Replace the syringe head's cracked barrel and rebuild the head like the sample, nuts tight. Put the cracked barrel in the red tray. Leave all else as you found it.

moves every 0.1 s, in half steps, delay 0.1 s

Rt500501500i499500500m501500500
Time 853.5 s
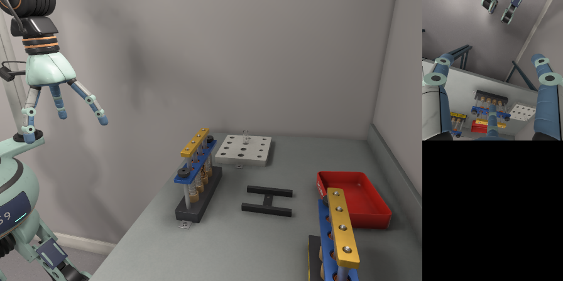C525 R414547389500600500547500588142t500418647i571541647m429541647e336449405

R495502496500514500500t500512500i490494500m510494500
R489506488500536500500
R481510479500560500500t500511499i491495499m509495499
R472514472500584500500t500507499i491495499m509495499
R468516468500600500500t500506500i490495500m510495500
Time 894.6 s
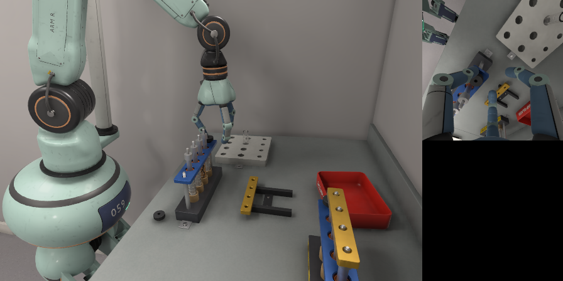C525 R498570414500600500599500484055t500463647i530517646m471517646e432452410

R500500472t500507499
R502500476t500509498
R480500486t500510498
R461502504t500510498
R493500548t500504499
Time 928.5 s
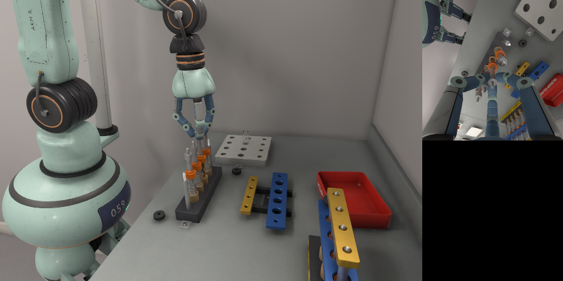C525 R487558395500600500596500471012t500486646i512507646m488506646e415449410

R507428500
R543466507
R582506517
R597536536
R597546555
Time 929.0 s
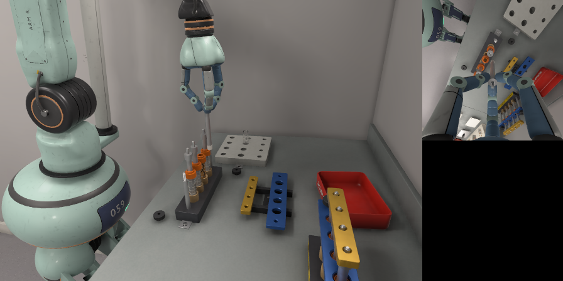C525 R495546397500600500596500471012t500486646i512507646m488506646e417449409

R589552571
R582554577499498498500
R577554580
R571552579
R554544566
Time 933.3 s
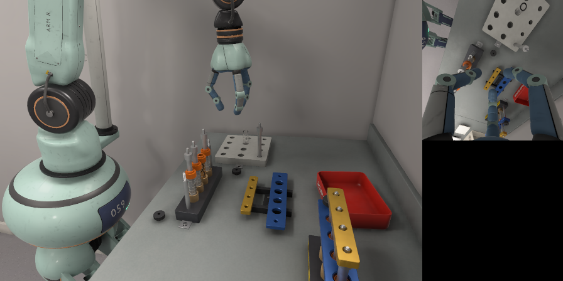C525 R506550409501600502596500471046t500469646i527516646m474515646e429452409

R426542441
R437566451497500502500
R459582466
R474588478
R487574489
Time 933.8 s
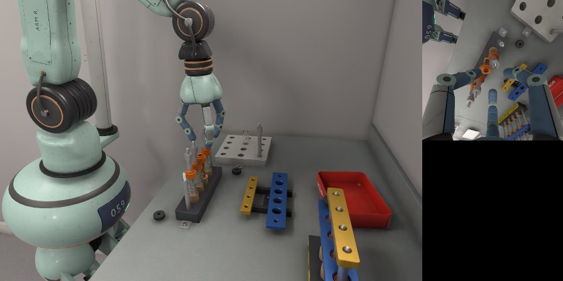C525 R490566395500600500596500471046t500469646i527516646m474516646e421450409

R494554497
R497526499
R500508500
hold
hold
R498500501t500504500i496498500m503498500
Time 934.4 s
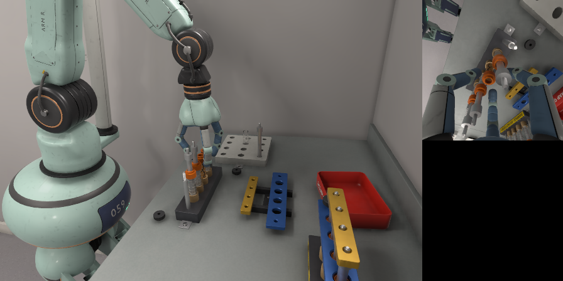C525 R489576395500600500596500471046t500469646i527516646m474516646e428452407

R496500500
R494500501500502500500t500504500i496498500
R494500501t500504500i496497500m503498500
R497500502t500504500i496497500
R498500501t500504500i496497500m503498500
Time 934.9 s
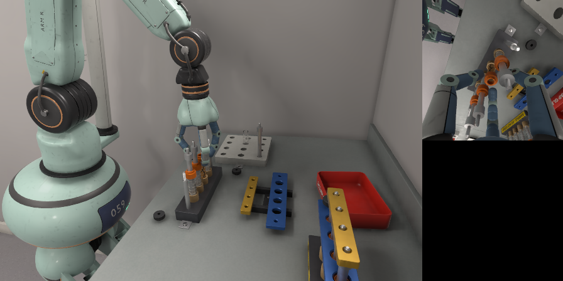C525 R487576395500600500596500470035t500474646i522513646m477513646e427451407

R498500501t500504500i496498500m503498500
Rt500504500i496498500
Rt500504500i496498500m503498500
Rt500504500i496498500m503498501
R500496500t500504500i496497500m503498501
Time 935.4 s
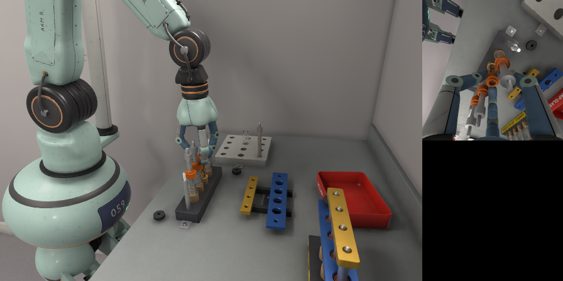C525 R487576395500600500596500471024t500480646i516510647m481511646e427451407

R500492500t500499500i500499500m504498500
R500490500t500502499i497498498m503498498
R503486498t500505497i493496496m506496496
R526484492t500505498i493497497m504498498
R552486486500502500500i495498498m503499499
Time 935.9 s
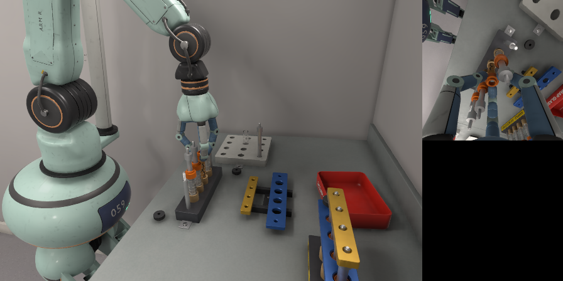C525 R488573395500600500596500471021t500481646i515508646m483510646e426451408

R579494484500506500500m503498499
R592506491500512500500t500503499i496498498
R581530504500518500500
R558554517500522500500t500504499i496497498m504497498
R533578529499524498500i495496498m505497498
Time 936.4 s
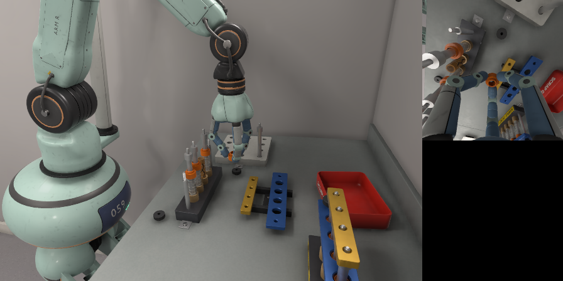C525 R508576393499600500592501460021t500482646i515509646m482510646e441456405

R513592534499524498500t500505498m506497497
R499580526501516497500i494496497
R496560514501508497500
R496536505
R498522501
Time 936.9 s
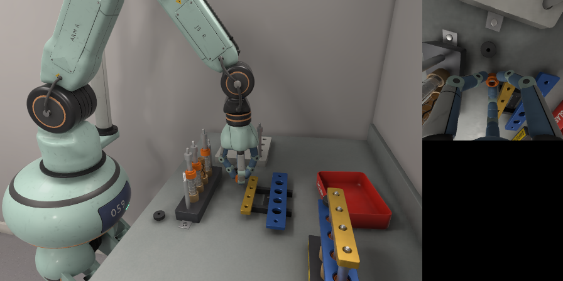C525 R511596399500600500585500447021t500482646i515508646m483510646e456465405

R500512500500500500500
R500506500
R500502500
R500502500
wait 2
Rt500504498i496498498m503497498
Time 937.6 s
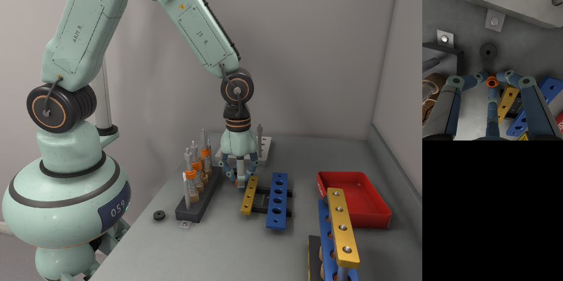C525 R511598399500600500585500447020t500482646i514508646m483510646e458466405

R500500500t500501500i499499500m501499500
Rt500499500i501500500m499501500
Rt500497500i503502500m497502500
Rt500495500i504503500m496503500
Rt500491500i509505500m492504500
Rt500493500m496502500
Ri507504500
R500498500
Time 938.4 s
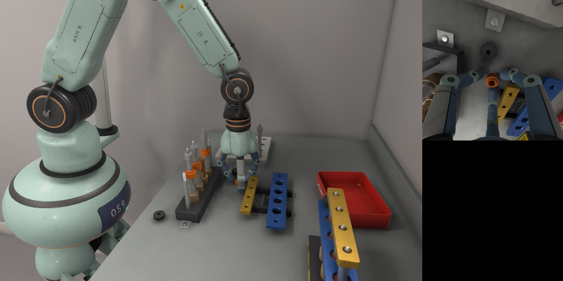C525 R511598399500600500585500447037t500473647i522513646m476514646e458466405

R500484500
R500468500i499500500m500500501
R498446501
R497426499
R492406498500498500500
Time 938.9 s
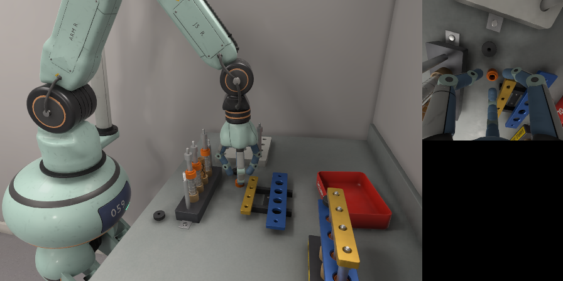C525 R511591400500600500585500447040t500472646i525514646m476514647e454463405

R484396496500494500500
R472396495501490502500
R461400493501488502500
R452422489500484500500
R444452486498480501500
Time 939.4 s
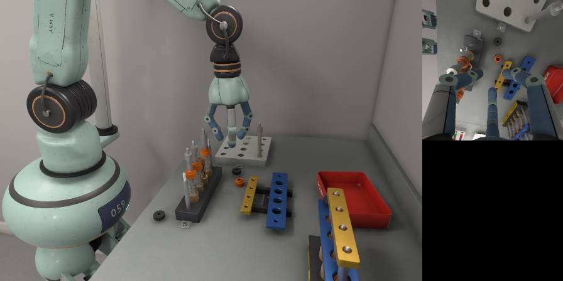C525 R505563398501600500588500453040t500472646i524514646m476514647e432453407

R444490486499480503500
R449530488501482502500
R462566490501486502500
R474584494498490501500
R485576497
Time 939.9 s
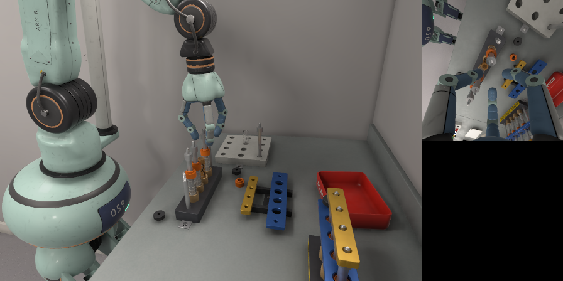C525 R491565395500600500595500469040t500472646i524514646m476514647e422450408

R493554500
R497528499
R500508500
hold
hold
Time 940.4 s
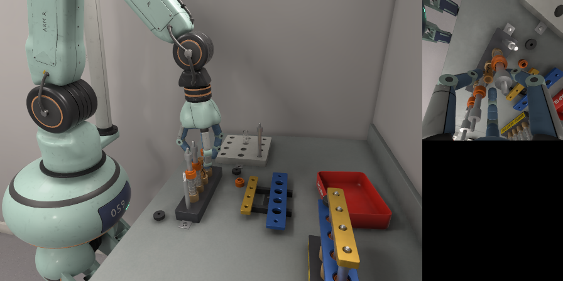C525 R489577395500600500596500470040t500472646i524514646m476514647e430452407

R498500501t500505500i497498500m505497500
R494500501
R492500502i496498500m505497499
R494500501500498500500t500505500i496498500m505497499
R497500502i496498500m505497500
R497500502t500505500i496498500
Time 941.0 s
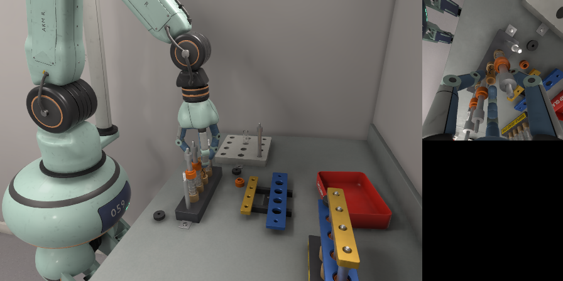C525 R487577395500600500596500471029t500477646i520512646m481510646e429452407

Rt500505500i496497500m504498500
Rt500505500i496497500m505498500
Rt500505500i496497500m505498500
Rt500502500i496498500m500499500
Ri499499500m502498499
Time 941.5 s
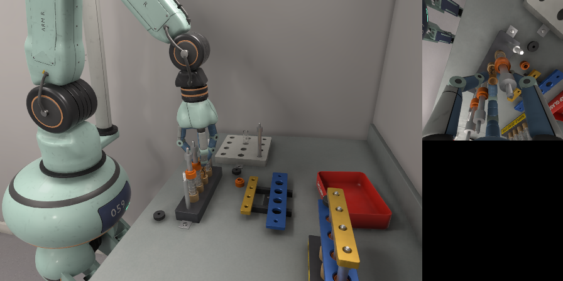C525 R487577395500600500596500471016t500484647i515509647m487508647e428452407

Rt500504498i495497497m506496496
R500496500t500508496i492495495m511494494
R500492500t500506497i493496496m509495496
R500484500m508496496
R502474499
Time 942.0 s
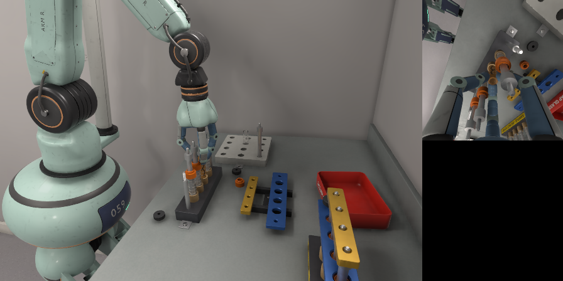C525 R487576395500600500596500471014t500485646i514508646m488507646e427451407

R508458498
R517442497
R540434493
R566432490
R589448486t500507497i492495496m508495496
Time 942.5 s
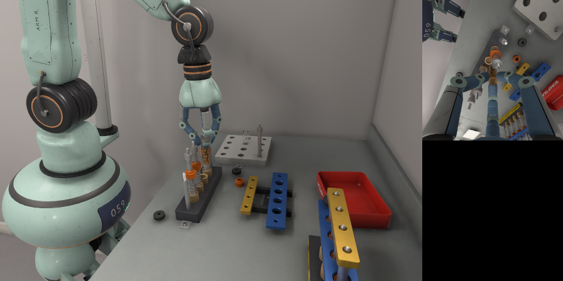C525 R491563394500600499596500471014t500485646i514508646m489507646e422450408

R604466484i491495495m509494495
R606484483t500508496i490494495m510494495
R608494483
R610502482
R608510483
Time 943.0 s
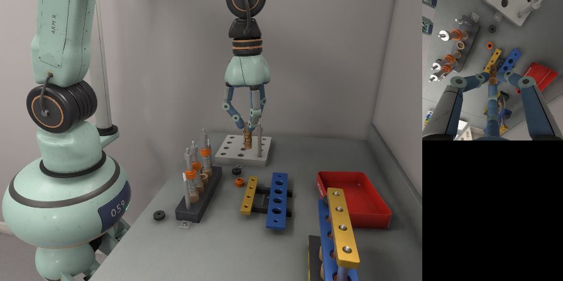C525 R519555390499600500596501471013t500486646i514508646m489507646e441456405

R607516482
R606522483
R604530484
R602538485
R595548484501500497500
